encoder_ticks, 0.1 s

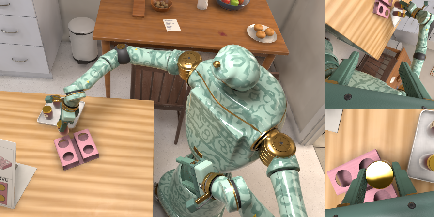R joints 80 58 -77 84 -139 84 23, 599 -426 134, 35 -12 -93, -34 -94 0, 43. L joints 89 58 -48 117 149 -91 89, 408 141 424, 5 -77 -64, -6 -64 76, 70. Torso joints 306. Base. Camera 778 403 1225, -44 -48 -76, -81 57 11
2958,2713,1172,3000,465,3002,2312,43,3065,2710,1506,3382,3746,1013,3066,70,306,0,0,2048

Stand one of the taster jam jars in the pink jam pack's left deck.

2966,2663,1168,2972,462,3002,2291,33,3065,2710,1507,3383,3746,1014,3066,70,306,0,0,2048
